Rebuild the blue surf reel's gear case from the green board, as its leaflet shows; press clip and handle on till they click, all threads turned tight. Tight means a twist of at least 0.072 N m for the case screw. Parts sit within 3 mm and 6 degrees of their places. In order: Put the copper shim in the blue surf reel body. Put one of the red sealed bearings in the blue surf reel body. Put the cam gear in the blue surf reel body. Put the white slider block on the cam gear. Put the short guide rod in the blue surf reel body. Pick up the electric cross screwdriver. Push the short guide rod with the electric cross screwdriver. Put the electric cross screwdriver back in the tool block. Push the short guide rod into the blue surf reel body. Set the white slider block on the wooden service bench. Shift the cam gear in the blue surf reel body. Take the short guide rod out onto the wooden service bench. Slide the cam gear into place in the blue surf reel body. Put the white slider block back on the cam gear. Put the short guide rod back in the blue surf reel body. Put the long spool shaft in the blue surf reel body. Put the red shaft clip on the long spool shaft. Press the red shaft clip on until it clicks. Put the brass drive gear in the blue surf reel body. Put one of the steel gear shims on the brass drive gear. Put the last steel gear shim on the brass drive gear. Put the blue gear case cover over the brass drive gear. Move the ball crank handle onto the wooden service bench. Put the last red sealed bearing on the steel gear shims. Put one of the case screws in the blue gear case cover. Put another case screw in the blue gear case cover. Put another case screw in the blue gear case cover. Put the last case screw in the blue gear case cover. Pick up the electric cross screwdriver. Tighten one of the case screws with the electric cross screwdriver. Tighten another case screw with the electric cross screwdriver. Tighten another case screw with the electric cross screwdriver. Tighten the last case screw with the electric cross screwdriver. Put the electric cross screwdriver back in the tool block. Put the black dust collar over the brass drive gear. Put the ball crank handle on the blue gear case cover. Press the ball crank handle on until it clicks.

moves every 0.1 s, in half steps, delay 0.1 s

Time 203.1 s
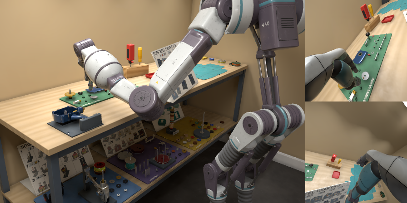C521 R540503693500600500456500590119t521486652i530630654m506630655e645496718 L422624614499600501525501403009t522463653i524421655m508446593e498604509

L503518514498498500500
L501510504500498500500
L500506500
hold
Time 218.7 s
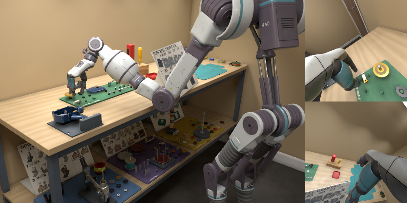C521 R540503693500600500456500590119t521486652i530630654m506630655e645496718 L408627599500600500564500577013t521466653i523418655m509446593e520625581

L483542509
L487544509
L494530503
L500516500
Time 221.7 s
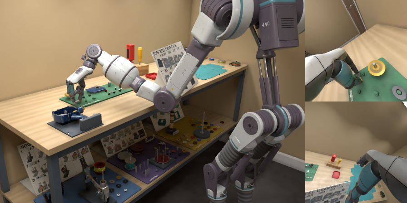C521 R540503693500600500456500590119t521486652i530630654m506630655e645496718 L406636600500600500564500577006t521461653i524424656m509446585e522626581

Lm500500496
hold
L500500500m500499497
L502494500
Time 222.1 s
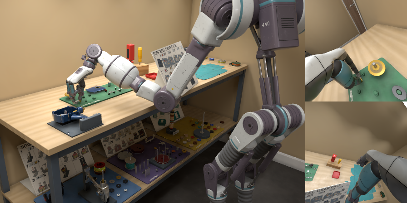C521 R540503693500600500456500590119t521486652i530630654m506630655e645496718 L406636600500600500564500577006t521461653i524424656m509446580e522626581

L502486500500498498500
L500476500
L498468500500500500500
L500464500
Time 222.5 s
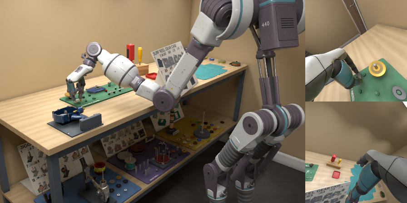C521 R540503693500600500456500590119t521486652i530630654m506630655e645496718 L406633600500600500563500577007t521461654i524424656m509445579e521625582

L500470500
L500484500
L500496500
hold
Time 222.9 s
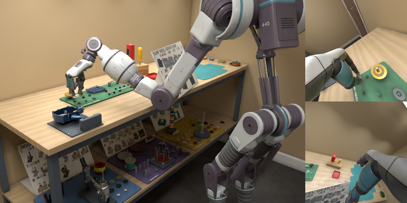C521 R540503693500600500456500590119t521486652i530630654m506630655e645496718 L406627600500600500564500577007t521461654i524424656m509445579e519624583

hold
L500498500500512500500
L500494500500524500500
L502492498500530500500
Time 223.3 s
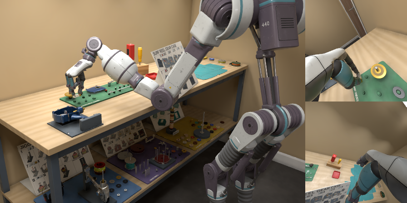C521 R540503693500600500456500590119t521486652i530630654m506630655e645496718 L406626600500600500568500573007t521461654i524424656m509445579e519624582

L501490496500532500500
L498488492500534500500
L498488488500534500500
L499488486502534500500e499508453
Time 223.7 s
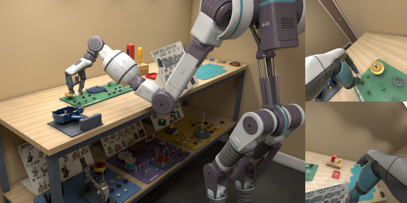C521 R540503693500600500456500590119t521486652i530630654m506630655e645496718 L406624599500600499584500554007t521461654i524424656m509445579e520626575

L499488484502532500500
L498488480502532500500
L498488478502532500500
L499490474502530500500
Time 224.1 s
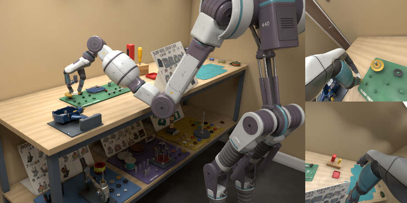C521 R540503693500600500456500590119t521486652i530630654m506630655e645496718 L405622595500600499595500532007t521461654i524424656m509445579e519628566

R500500500 L498488470502530500500
L498488466500530500500
L497488462500530500500
L498492460502528500500
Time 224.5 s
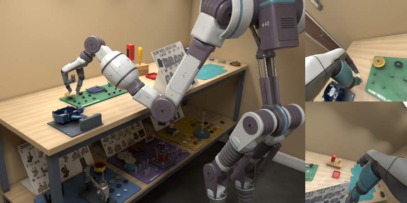C521 R540503693500600500456500590119t521486652i530630654m506630655e645496718 L405619589500600499600500510007t521461654i524424656m509445579e519628556

L496490456502526500500
L497492452502528500500
L496492450502528500500
L496494446502526500500
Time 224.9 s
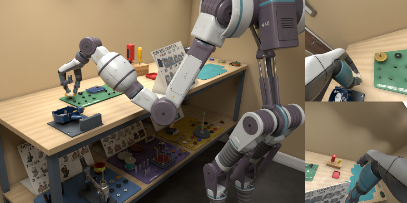C521 R540503693500600500456500590119t521486652i530630654m506630655e645496718 L405618579500600499599500488007t521461654i524424656m509445579e518627545

L495494444500526500500
L497494443500526500500
L497496443502524500500
L497498442502522500500
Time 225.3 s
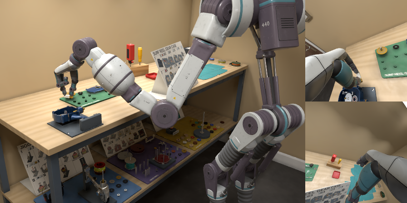C521 R540503693500600500456500590119t521486652i530630654m506630655e645496718 L404616567500600499595500469007t521461654i524424656m509445579e517625534

L495498442500522500500
L495498444500522500500
L496502446500520500500
L496504448500518500500
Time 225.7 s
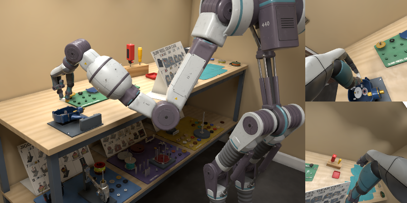C521 R540503693500600500456500590119t521486652i530630654m506630655e645496718 L403616555500600500589500453007t521461654i524424656m509445579e517623524

L496504450500518498500
L498506456502518498500
L499508462502516500500
L498510470500514500500
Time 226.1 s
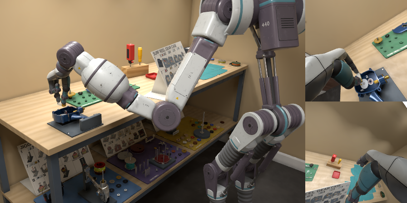C521 R540503693500600500456500590119t521486652i530630654m506630655e645496718 L402617545500600500581500442007t521461654i524424656m509445579e516620516

L498510478500512500500
L498508488500508500500
L499506496500504500500
hold
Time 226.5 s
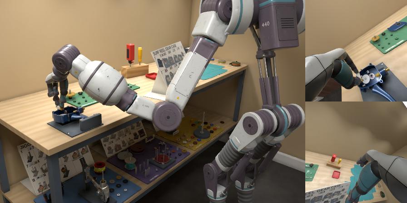C521 R540503693500600500456500590119t521486652i530630654m506630655e645496718 L402619541500600500577500436007t521461654i524424656m509445579e517618513

hold
hold
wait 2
L498516500498502500500
L498532500498504500500
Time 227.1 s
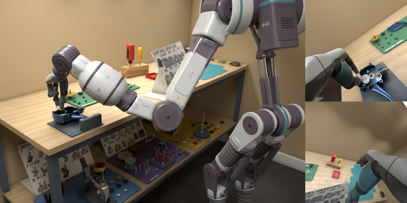C521 R540503693500600500456500590119t521486652i530630654m506630655e645496718 L402619541500600500576500435007t521461654i524424656m509445579e517618513

L500534500
L500524500
L500516500
L500512500
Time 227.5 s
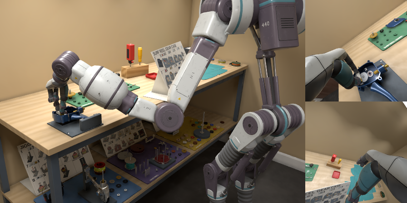C521 R540503693500600500456500590119t521486652i530630654m506630655e645496718 L402626541500600500575500434007t521461654i524424656m509445579e519619513

hold
hold
hold
L500502500
L500506500
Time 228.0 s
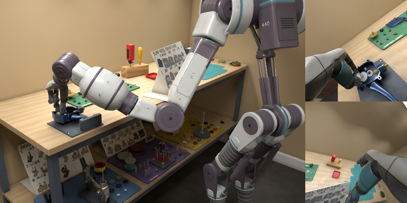C521 R540503693500600500456500590119t521486652i530630654m506630655e645496718 L402627541500600500575500434007t521461654i524424656m509445579e519620513

Lt501492498i501507497m500500502
Lt501498499i500501498m500501509
Lt500502499i499497499m500501508
Lt500502500i499497500m500501511
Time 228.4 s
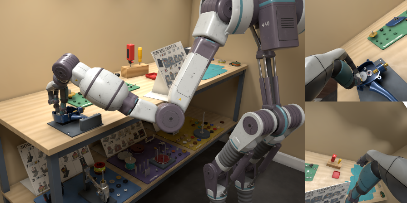C521 R540503693500600500456500590119t521486652i530630654m506630655e645496718 L402628541500600500575500434007t522462653i524423655m509446584e520620513

Lt500502500i499497500
Li500499500m500500505
L500494500
L500486500e493500505
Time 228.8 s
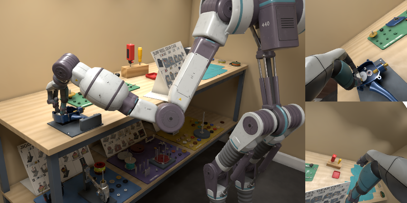C521 R540503693500600500456500590119t521486652i530630654m506630655e645496718 L402628541500600500575500434010t521463653i523421654m509446592e520620513

L500476500
L500470502
L500468502
L500474500
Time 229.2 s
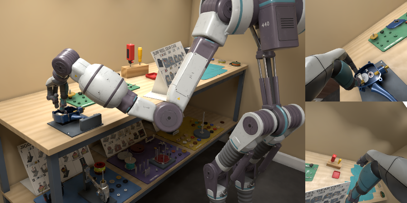C521 R540503693500600500456500590119t521486652i530630654m506630655e645497718 L402622541500600500575500434010t522463653i523420655m509446592e518619513

L500486500
L500496500
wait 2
Lt500501501i500497501
Lt499512503i498485503
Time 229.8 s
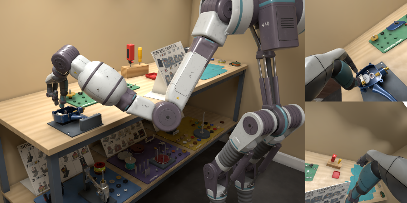C521 R540503693500600500456500590119t521486652i530630654m506630655e645497718 L402620541500600499575500434010t521464653i523420655m509446592e516618512

Lt500529502i498470502
Lt500540499i498463499
Lt501538496i500466495
Lt500525496i500478496
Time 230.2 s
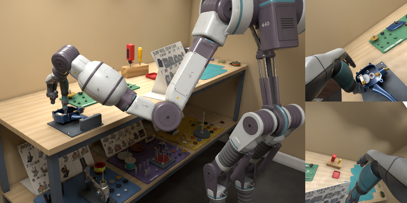C521 R540503693500600500456500590119t521486652i530630654m506630655e645496718 L402620541500600499575500434059t521495655i521387656m509446592e516618512

hold
hold
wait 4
L500498500t500498501i500504501
L501498504t500491502i500510502
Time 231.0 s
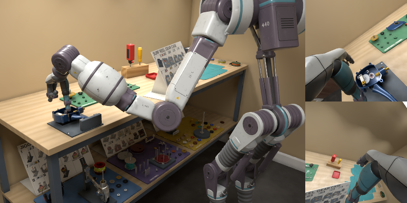C521 R540503693500600500456500590119t521486652i530630654m506630655e645497718 L402620541500600499575500434085t521513652i521371653m509446592e516618512

L504498511t500488502i500513502
L511500526t500486501i500512501
L518502541500502500500t500489500i500511500
L525504558t500491500i500511500
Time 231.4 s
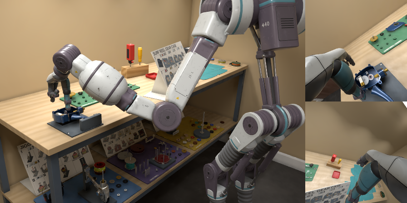C521 R540503693500600500456500590119t521486652i530630654m506630655e645496718 L403619544500600500575500434066t521502654i521384655m509446592e517619513

L530506572500502500500t500492500i500511497
L535508585t501492498i501510491e517520537
L540510590502504500500t501491494i502510486e520522541
L540510594502506500500t501491489i502509484e520520539
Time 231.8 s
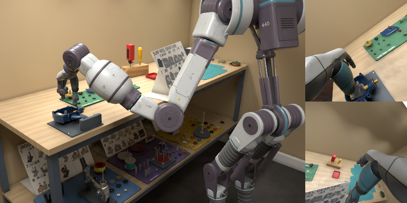C521 R540503693500600500456500590119t521486652i530630654m506630655e645496718 L409621559500600499574500433048t521491653i522399652m509446592e520623519

L540512592t502491485i502509489e517518535
L540512594500504500500t502492485i502509494e515518538
L541514596500506500500t501492490i501510499e515516538
L541512596502506500500t500491495i501510500e513514538
